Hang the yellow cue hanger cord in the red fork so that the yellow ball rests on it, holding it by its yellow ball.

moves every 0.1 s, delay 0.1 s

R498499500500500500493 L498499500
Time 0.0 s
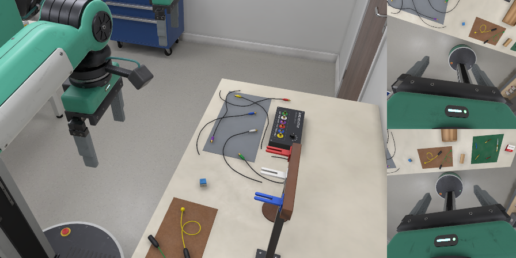C541 R461599357500600501479501402110e419564275 L482600465500600500479500402110e429513535

R500503502500501500500
R502509506500504500486
R506520513500508500500
R510530520500511500493
R512538525500514500500
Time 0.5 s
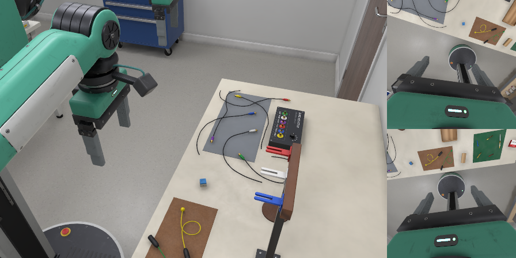C541 R463605361500600501471501404089e421566277 L482600465500600500479500402110e429513535

R513542528500516499493
R513543528500516499500
R513543527500516499493
R513543526500516499500
R513544526500516500493
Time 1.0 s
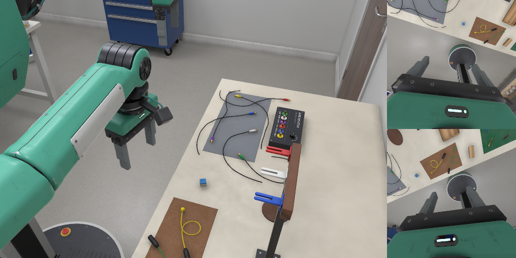C541 R470625374500600500447500415075e432577288 L482600465500600500479500402110e429513535

R512545526501516500500 L499499499
R512545525501516499493
R512545524500516499500
R512545524500516499493
R512545523500516499500
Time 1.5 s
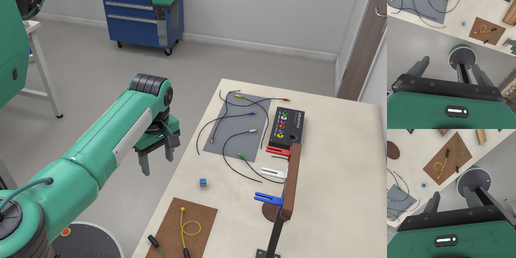C541 R478652389500600500423500436054e439590302 L482600465500600500479500402110e429513535

R512546522500517499493
R511547521500517499500
R510548521501516499493
R510548520501516499500
R509548518500516499493
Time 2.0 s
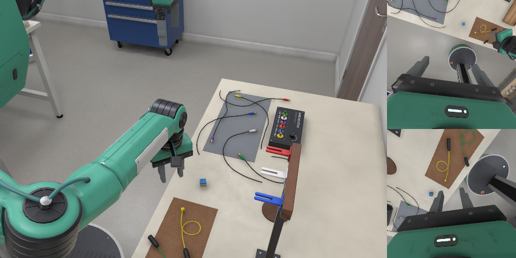C541 R483675400500600500409500459040e441605317 L482600465500600500479500402110e429513535

R509549517500516499500
R508550515500516499500
R507550513500516499500
R506550510500516499500
R503545507501514499500
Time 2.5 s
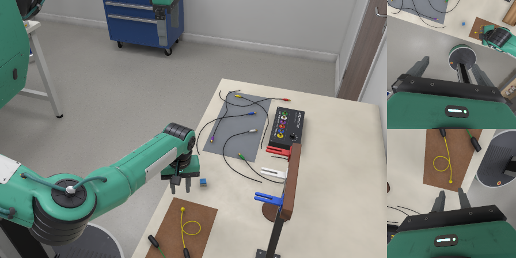C541 R488701409500600499401500487033e440619334 L482600465500600500479500402110e429513535

R502538504501512499500
R501527501500509499500
R500517499500506499500
R499508499
hold
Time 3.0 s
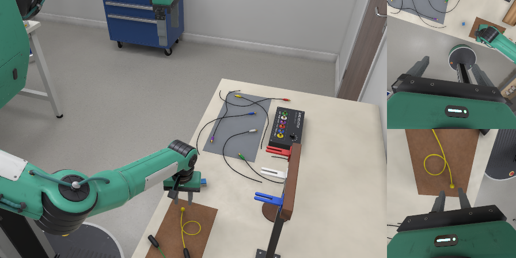C541 R490720412500600500400500508033e435628344 L482600465500600500479500402110e429513535

R499499499500500500500
hold
hold
R498502499
R497506498
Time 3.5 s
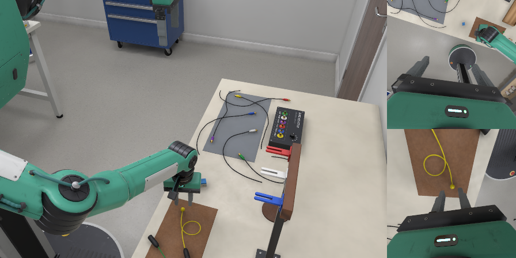C541 R490720411500600500400500508033e435628344 L482600465500600500479500402110e429513535

R497510498
R497513498
R498514499
R499513499
R499510499
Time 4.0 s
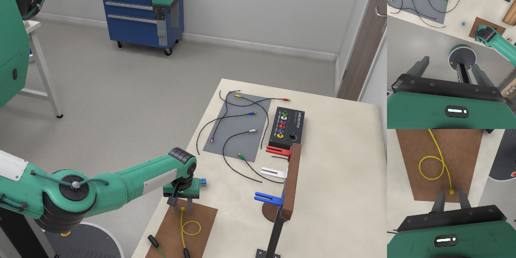C541 R489727411500600500400500508033e434630347 L482600465500600500479500402110e429513535

R498507499
hold
R499500499
R500499499500500500467
hold
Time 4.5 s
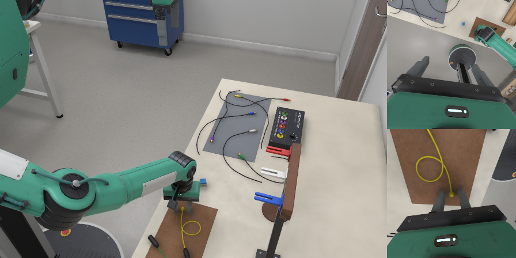C541 R489730411500600500400500508033e433632349 L482600465500600500479500402110e429513535

hold
R498498500
hold
hold
R499499499
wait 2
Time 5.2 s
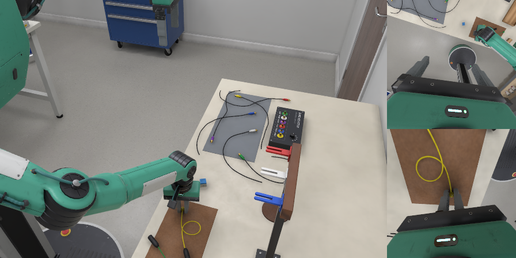C541 R489730411500600500400500508012e433632349 L482600465500600500479500402110e429513535

R498498499
hold
hold
R499498498
R498491498500499500500
R499482497500498500500
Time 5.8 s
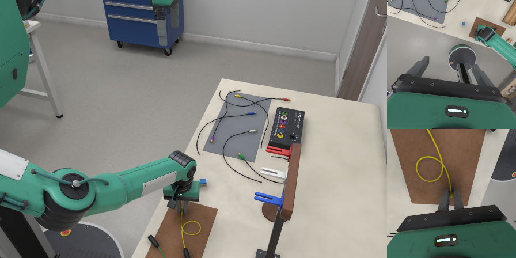C541 R489729411500600500400500508012e433632348 L482600465500600500479500402110e429513535

R500468492500496499500
R500457486500494499500
R500451478499491499500
R501451474498489500500
R502451470498487500500
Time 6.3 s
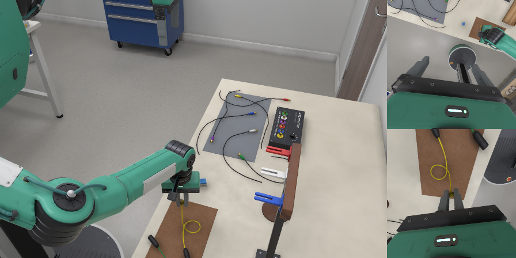C541 R489712405502600499400502498012e437624334 L482600465500600500479500402110e429513535

R502452467498486499500
R502454466498485499500
R502455465498485499500
R502455465498485499500
R502454466498485499500
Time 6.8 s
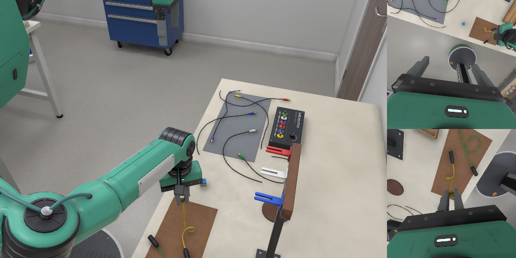C541 R491690391504600497403503476012e439608314 L482600465500600500479500402110e429513535

R502453468498486500500
R502452470498486499500
R502450474497486499500
R502448479497485499500
R507446488498485499500
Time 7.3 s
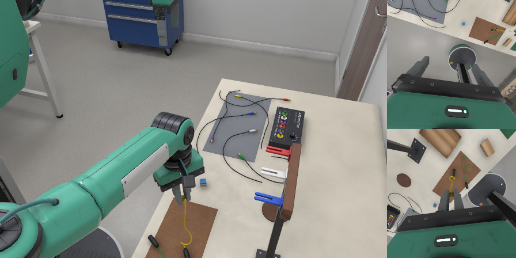C541 R493663373509599494414504449012e437592299 L482600465500600500479500402110e429513535

R512445498498486499500
R516448504498486499500
R518453507498486499500
R522460509498486498500
R526468510498486498500
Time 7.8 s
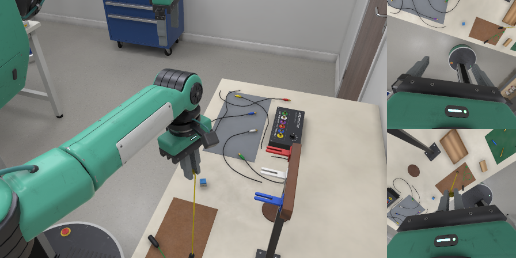C541 R500636371512599493431503428012e438577299 L482600465500600500479500402110e429513535

R530478511498485498500
R532486513498485498500
R533494514498486498500
R534498513498488498500
R531499512499489498500
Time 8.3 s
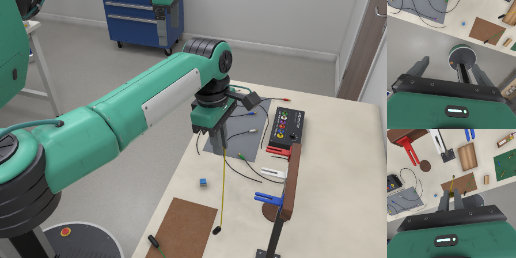C541 R514626377516598493451502413012e445571311 L482600465500600500479500402110e429513535

R528499511499491498500
R523499509499493498500
R519499507499494499500
R516499506500496499500
R513499505500497499500
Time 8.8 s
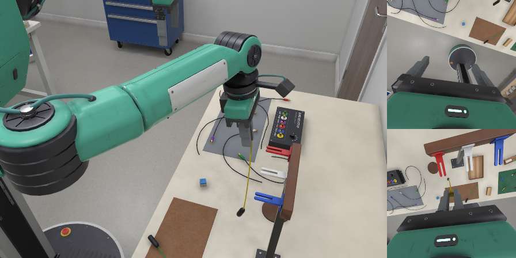C541 R530626384519598494466500406012e449571325 L482600465500600500479500402110e429513535

R507499503
hold
hold
hold
hold
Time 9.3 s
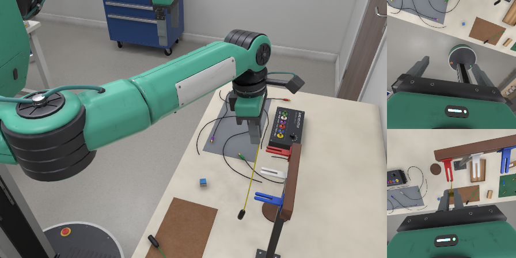C541 R535626386520598494470500405012e450571329 L482600465500600500479500402110e429513535

hold
hold
hold
hold
hold
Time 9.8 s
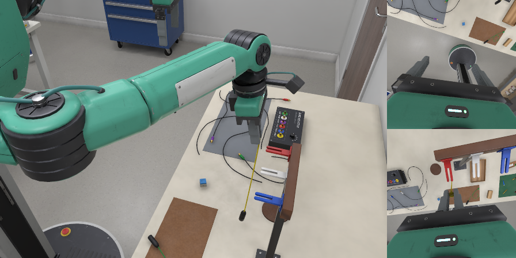C541 R535626386520598494470500405012e450571329 L482600465500600500479500402110e429513535

hold
hold
hold
hold
hold
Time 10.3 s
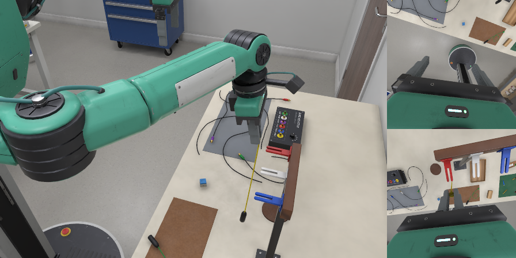C541 R535626386520598494470500405012e450571329 L482600465500600500479500402110e429513535

hold
hold
R502500498
R505501496
R506502496
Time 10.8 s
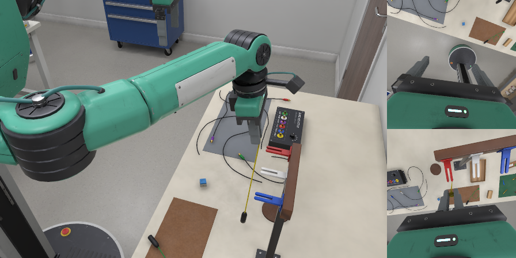C541 R535626386520598494470500405012e450571330 L482600465500600500479500402110e429513535

R506502496
R506502496
R506502496
R506502497
R506502497
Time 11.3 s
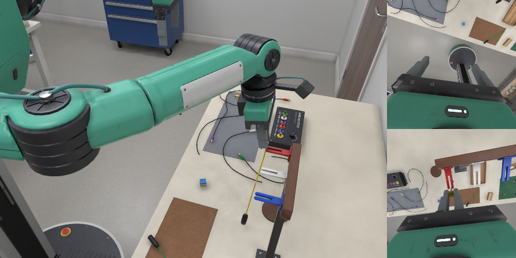C541 R539627384520598494470500405012e451572333 L482600465500600500479500402110e429513535

R506502496
R506503496
R506503497
R505502498
R502501498
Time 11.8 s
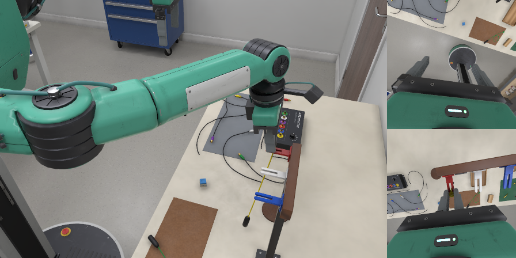C541 R543630383520598494470500405012e452573337 L482600465500600500479500402110e429513535

hold
R498500499
hold
hold
hold
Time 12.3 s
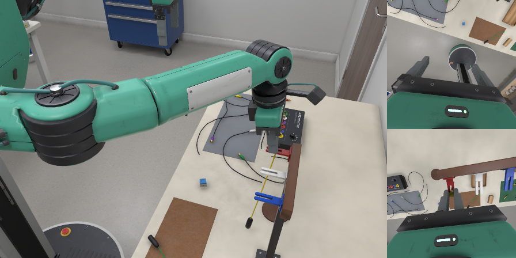C541 R544630382520598494470500405012e452574339 L482600465500600500479500402110e429513535

hold
hold
hold
hold
hold
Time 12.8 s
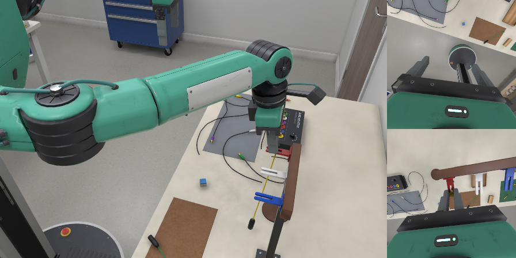C541 R544630382520598494470500405012e452574339 L482600465500600500479500402110e429513535

hold
hold
hold
hold
hold
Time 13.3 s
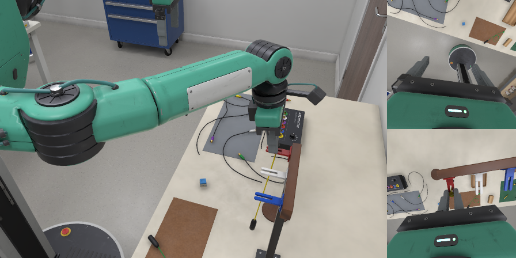C541 R544630382520598494470500405012e452574339 L482600465500600500479500402110e429513535

R498500499500500500521
hold
hold
hold
hold
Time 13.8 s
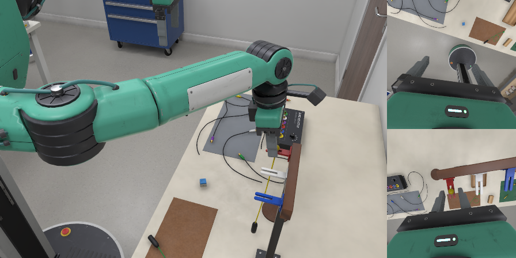C541 R545630382520598494470500405033e452574339 L482600465500600500479500402110e429513535

R497493499
R495486500500500500527
R489477502
R482471504
R473472506
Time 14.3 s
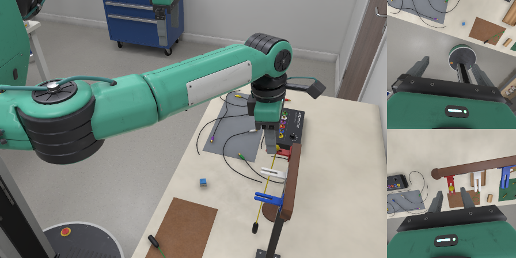C541 R543625383520598494470500405056e452571337 L482600465500600500479500402110e429513535

R467476508
R464481509
R466485509
R473491507
R481495505
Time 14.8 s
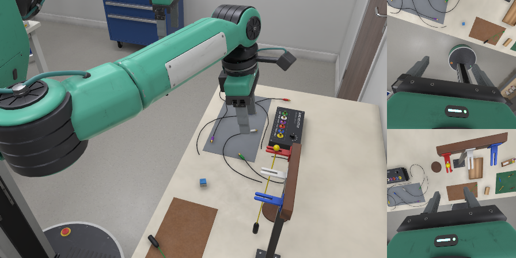C541 R527614388520598494470500405060e449564325 L482600465500600500479500402110e429513535

R490498502
R496499500
hold
hold
hold
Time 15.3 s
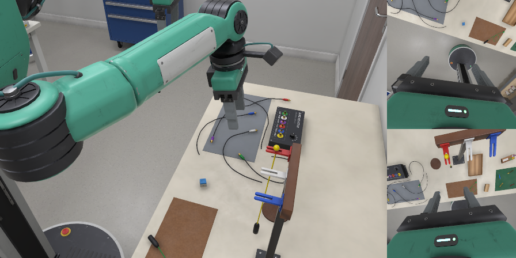C541 R523613389520598494470500405060e448563323 L482600465500600500479500402110e429513535

hold
hold
hold
hold
hold
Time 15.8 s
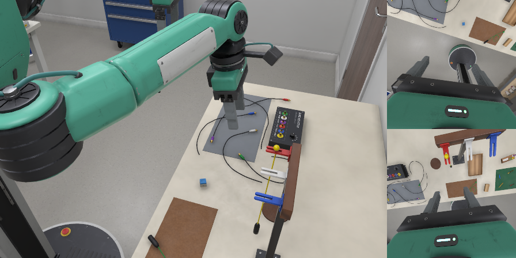C541 R523613389520598494470500405060e448563323 L482600465500600500479500402110e429513535

hold
hold
hold
hold
hold
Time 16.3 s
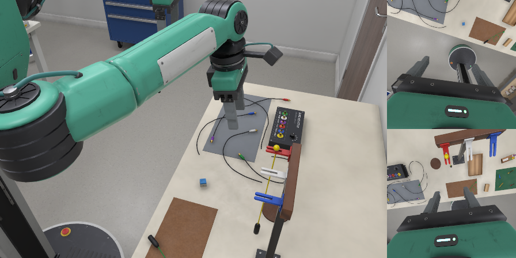C541 R523613389520598494470500405060e448563323 L482600465500600500479500402110e429513535

hold
hold
hold
hold
hold
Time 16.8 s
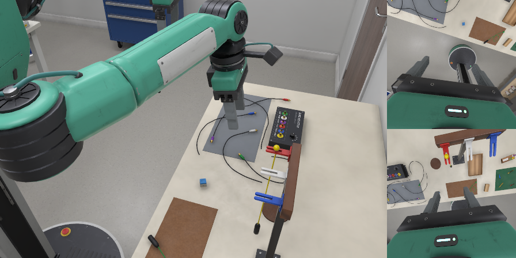C541 R523613389520598494470500405060e448563323 L482600465500600500479500402110e429513535

done
